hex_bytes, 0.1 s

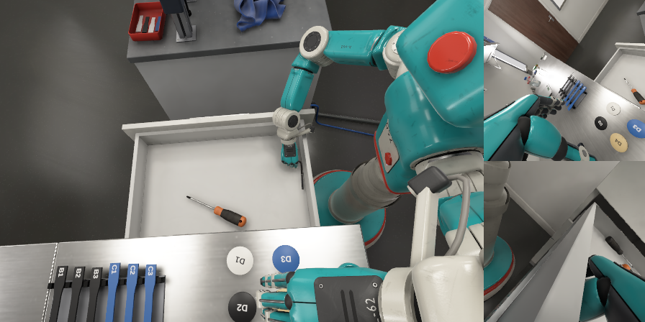R 108 816 310, 18 98 0, -2 0 -100, 0, tips 11 23 71, 13 34 72, 4 29 48, -6 27 42, -14 26 39. L 40 260 -14, 0 100 0, 100 0 5, 63, tips 10 8 81, 14 -69 82, 3 -70 83, -8 -70 80, -19 -69 68. Camera 816, -7 93 36, 100 8 0

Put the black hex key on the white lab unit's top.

7FF805798800800800FFF8018128038047F07FA8008017F48008008007FE7FD7F3800800800800800800000800800800800800800800800800800800800800800800
